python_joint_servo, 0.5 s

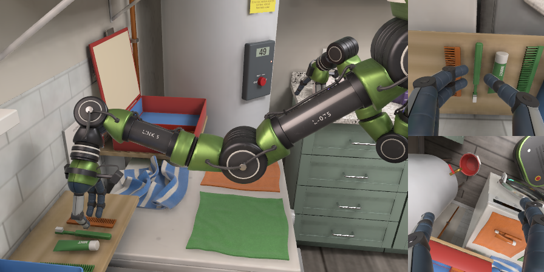R joints -7 7 141 -23 -100 -157, 483 -213 193, 21 1 -98, -87 47 -18, 126, tips 0 -75 146, 12 74 147, -12 74 147. L joints 35 46 62 -41 -101 -103, 562 650 107, 2 1 -100, -55 84 0, 24, tips 0 21 145, 12 -20 146, -12 -20 146. Torso joints 605. Base. Camera -85 963 628, 62 -67 -42, -73 -68 1
right.servo_j([-0.124, 0.115, 2.469, -0.393, -1.750, -2.734])
right.gripper.move(0.126)
right.move_thumb(0.000, -0.075, 0.146)
right.move_index(0.012, 0.074, 0.147)
right.move_middle(-0.012, 0.074, 0.147)
left.servo_j([0.619, 0.796, 1.090, -0.713, -1.770, -1.790])
left.gripper.move(0.024)
left.move_thumb(0.000, 0.021, 0.145)
left.move_index(0.012, -0.020, 0.146)
left.move_middle(-0.012, -0.020, 0.146)
torso.move(0.605)
base.move(0.000, 0.000, 0.000)

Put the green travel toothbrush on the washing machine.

left.servo_j([0.624, 0.839, 0.962, -0.702, -1.729, -1.733])
left.move_thumb(0.000, 0.020, 0.145)
